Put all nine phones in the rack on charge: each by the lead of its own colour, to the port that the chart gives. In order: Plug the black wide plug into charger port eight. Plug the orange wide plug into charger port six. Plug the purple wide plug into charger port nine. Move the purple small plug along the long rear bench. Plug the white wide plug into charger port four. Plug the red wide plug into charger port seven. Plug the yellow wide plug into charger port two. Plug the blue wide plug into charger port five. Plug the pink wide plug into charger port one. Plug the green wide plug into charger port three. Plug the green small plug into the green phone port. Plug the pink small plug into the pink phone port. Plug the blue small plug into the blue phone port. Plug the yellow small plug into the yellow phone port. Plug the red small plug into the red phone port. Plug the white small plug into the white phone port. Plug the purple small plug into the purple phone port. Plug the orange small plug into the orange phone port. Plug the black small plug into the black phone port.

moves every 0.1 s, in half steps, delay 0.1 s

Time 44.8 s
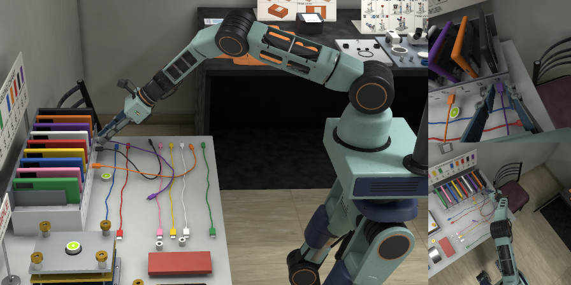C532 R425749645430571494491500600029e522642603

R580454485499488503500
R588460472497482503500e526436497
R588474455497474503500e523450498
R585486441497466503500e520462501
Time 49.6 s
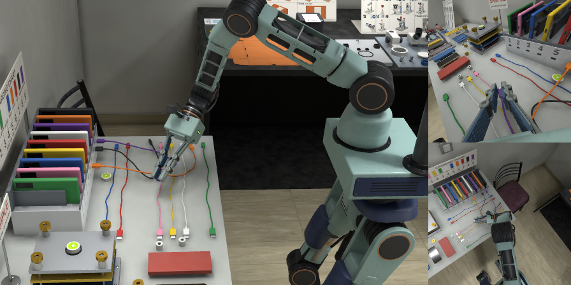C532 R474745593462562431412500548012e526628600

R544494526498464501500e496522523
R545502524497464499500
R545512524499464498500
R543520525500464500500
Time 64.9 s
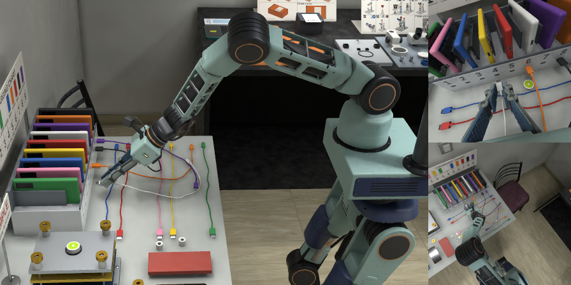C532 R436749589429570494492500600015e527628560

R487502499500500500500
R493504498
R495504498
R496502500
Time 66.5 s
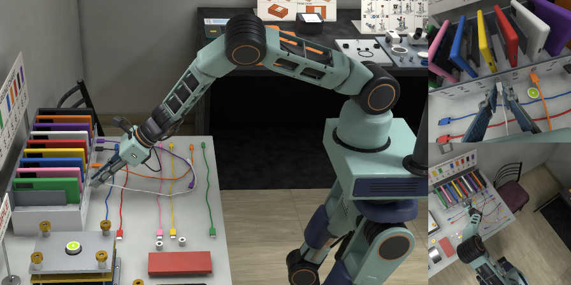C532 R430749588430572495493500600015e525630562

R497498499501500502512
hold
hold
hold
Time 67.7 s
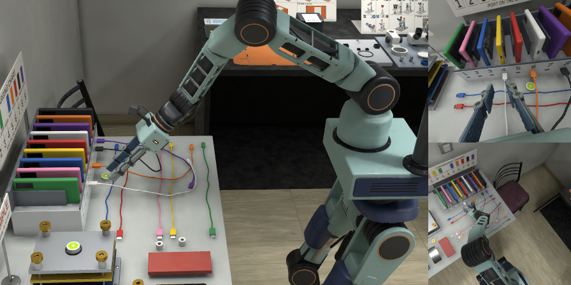C532 R443740587433571480471499596032e530619566

R511496483500464500500e492508524
R508498480500462500500e488514519
R508500480499462498500
R508500480499464498500
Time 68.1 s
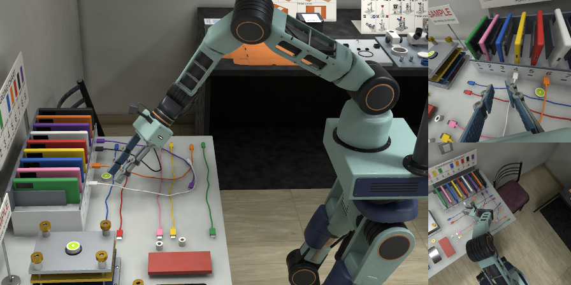C532 R445739583441572463446499584032e529620571

R507498478498464501500
R504498477498464501500
R502500478500464500500
R502498478500464500500
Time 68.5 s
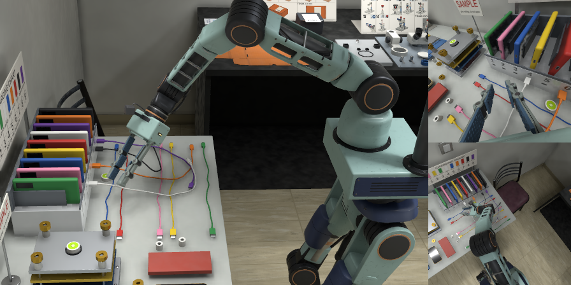C532 R446739577455572447423499564032e526625576

R504496477500464500500
R504496477500464500500e487530505
R504498477500464500500
R504498475500464500500
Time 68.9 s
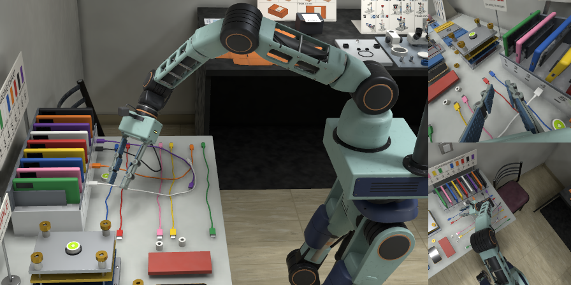C532 R447738573469572438410499544032e524630577

R503500480500464500500
R501504480500464500500
R499508481500466500500
R500514483499466498500
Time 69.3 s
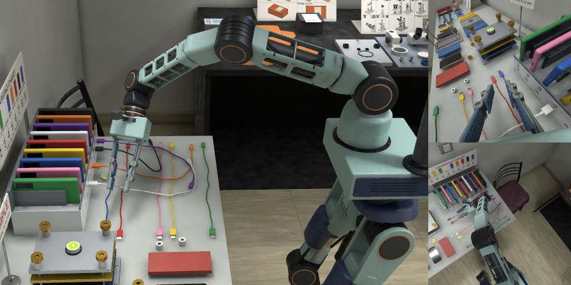C532 R448738568487572432402500518032e521637580

R501522485499468498500
R500528487500472500500
R500524489498480501500
hold
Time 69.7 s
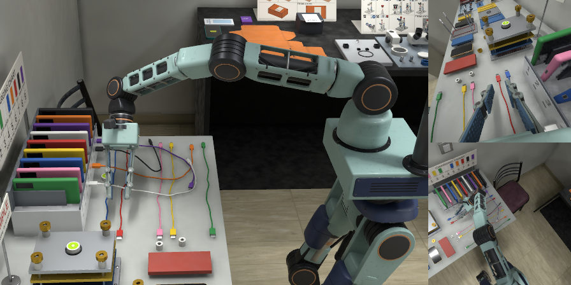C532 R448743565504572431400500495032e517650583

hold
hold
hold
R502520471500500500491
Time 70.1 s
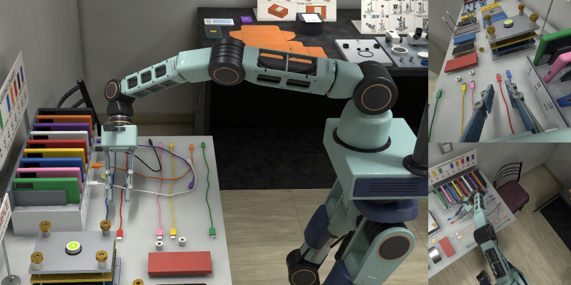C532 R448744565505572431400500493032e517653584

R507538444498498501500
R507546440e496522467
R504544454498500501500e497526474
R505540466
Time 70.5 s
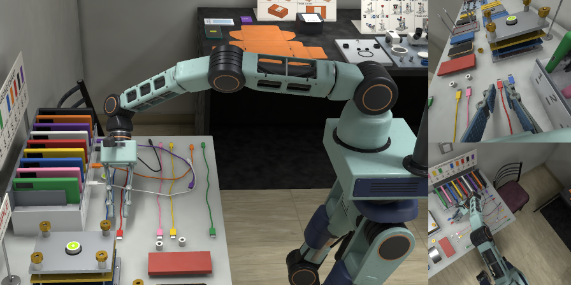C532 R449752555506571430400500492023e516656579

R502534478
R502528489500500500500
R500518496
R500510500
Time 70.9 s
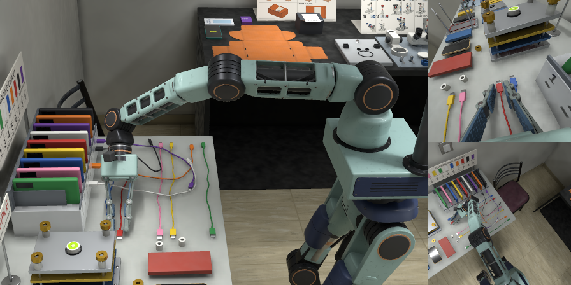C532 R450759550506571429400500492023e516662577

hold
hold
R500504500500500500490
R500504500500500500490
R498504501500500500490
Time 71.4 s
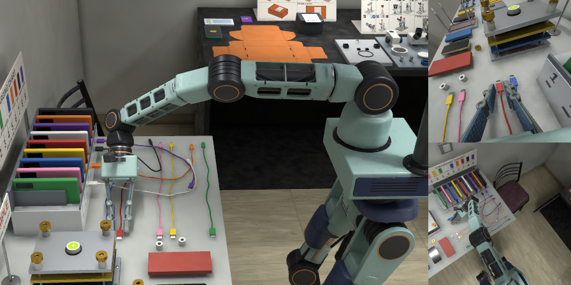C532 R450759550506570429400500492022e516662577

R498504501500500500484
hold
hold
hold
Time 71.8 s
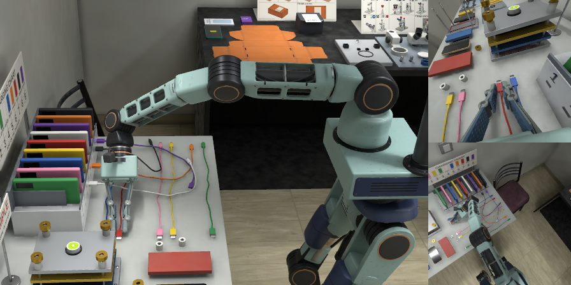C532 R450759550506570429400500492015e516662578

hold
R499456503
R499410503
R500384504
R502388506e513428489
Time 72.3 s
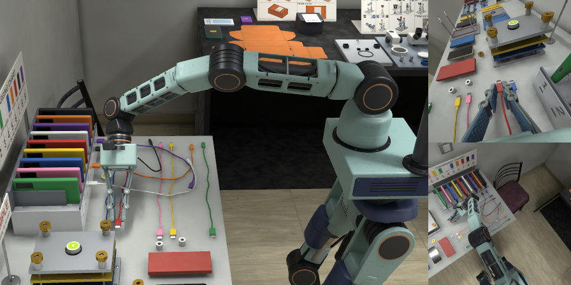C532 R449747551505570429400500492015e517654577

R499392509497500499500e514438493
R500392506496498500500
R501390508493498498500
R499390509
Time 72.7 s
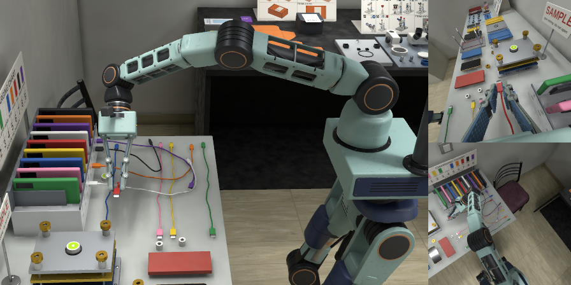C532 R449723552506569428400500492015e520639575

R499390509495500498500
R499392509496500500500
R499392509494500500500e515466512
R499392509494500500500
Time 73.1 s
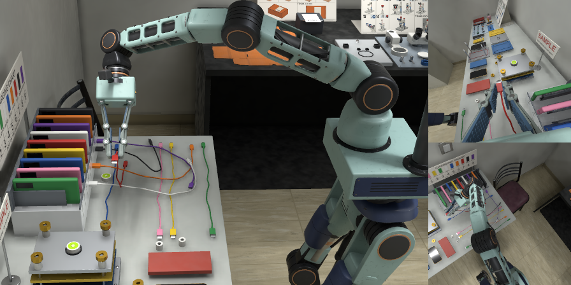C532 R449696555505566425400500492015e525626578

R499398509495498498500
R499404509495498498500
R498418507496500500500
R500432504496500500500
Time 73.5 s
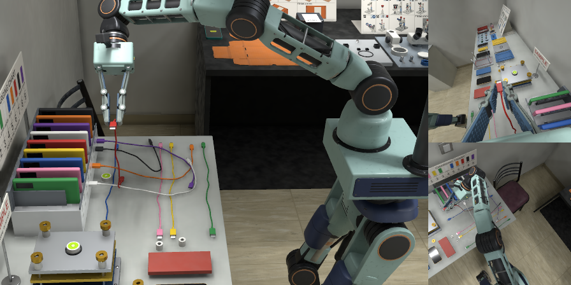C532 R449677557507564424400500492015e527623582

R501444502496500500500
R500452504
R500458504
R499460503498502501500
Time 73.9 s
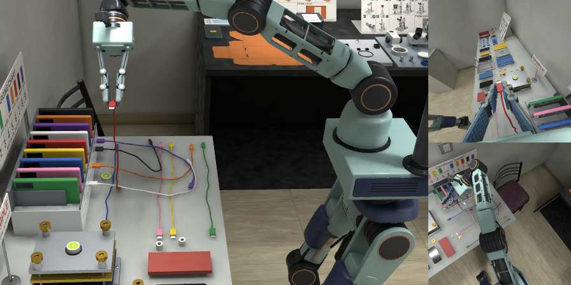C532 R449665557506563422400500492015e528620585

R501462502498504501500
R503462501502508499500
R502464499506516500500
R502468499509524501500e539440462
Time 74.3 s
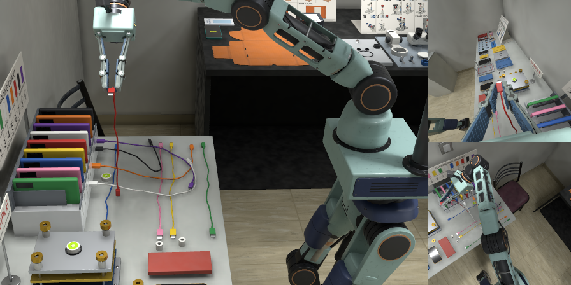C532 R449657558503563423400500497015e530617586

R504470499511532500500
R504470499510536498500
R506470500508536499500
R504472500506536500500
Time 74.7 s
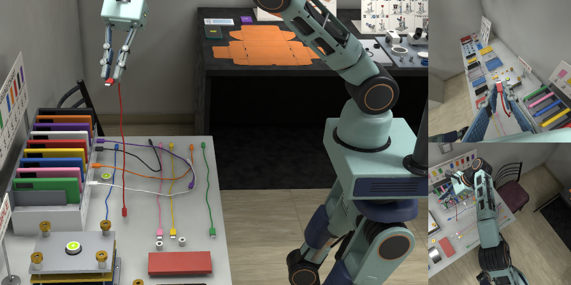C532 R450650557485568428402500521015e541603577

R504472499502536499500
R504472499498536501500
R506474498494536502500
R508476497493532505500
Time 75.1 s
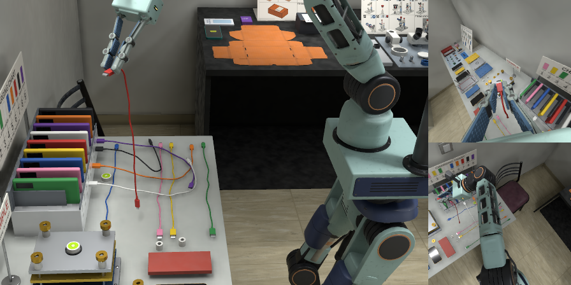C532 R450644557466568435411500546015e555592572

R506484498497520503500
hold
hold
hold
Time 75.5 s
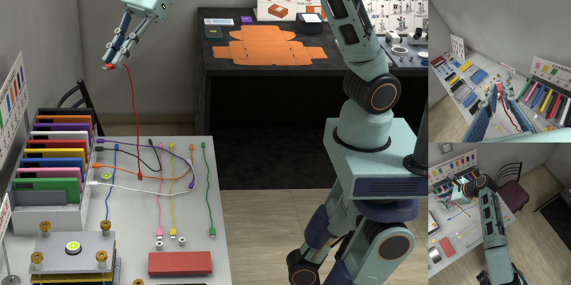C532 R451642557457566438418500557015e564586570

hold
hold
hold
R507500495
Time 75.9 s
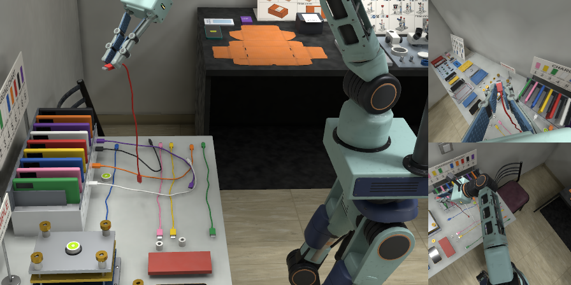C532 R451642557457566438418500557015e564587570

R514500493
R519500489
R521498488499502498500
R522492490501512497500
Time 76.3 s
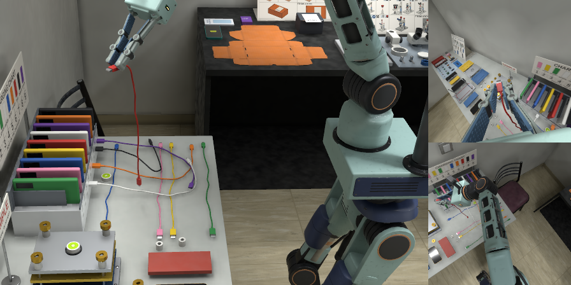C532 R454642555457565438418500557015e567585570

R523490492505520496500
R526494490509522490500
R527506492515522484500
R526522495520520480500
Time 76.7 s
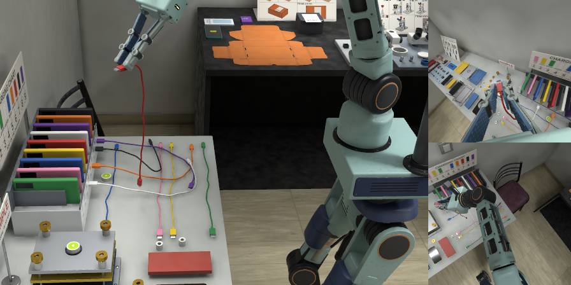C532 R460641553452570447427501568015e577581570

R529538498521518477500
R527548505520516478500e505502475
R526556512518516479500
R523556521516516481500
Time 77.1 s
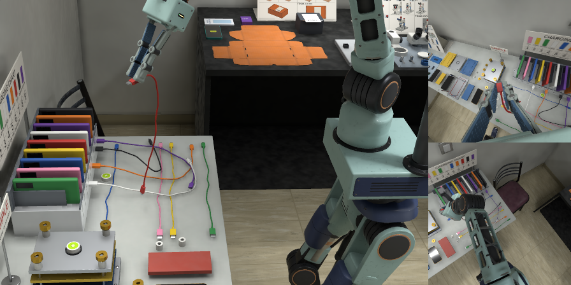C532 R466649553458584465437501577015e581580567

R520554531515516482500
R515548539512516485500
R507546548508516486500
R503546559505518490500
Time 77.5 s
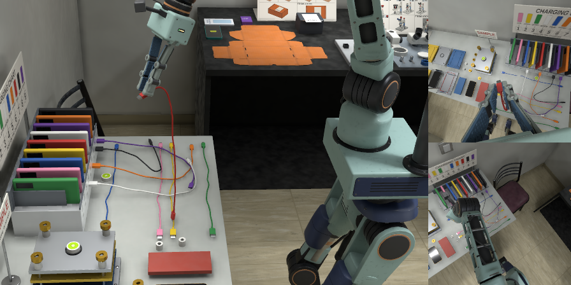C532 R469660560466591478447500585015e580581563

R499550566504520494500
R497556573502522499500
R494558577500522504500
R492566582498522511500
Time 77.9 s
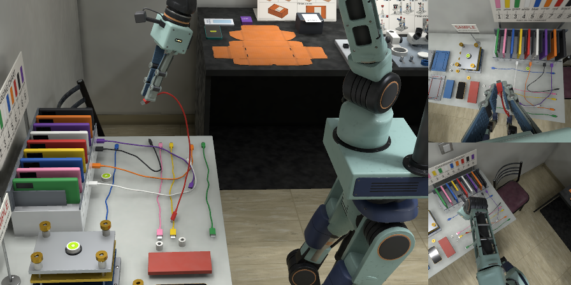C532 R469672576466593485460501592015e575583562

R489570581495520517500
R488572577494520524500
R483572570495520525500
R482572562495520527500
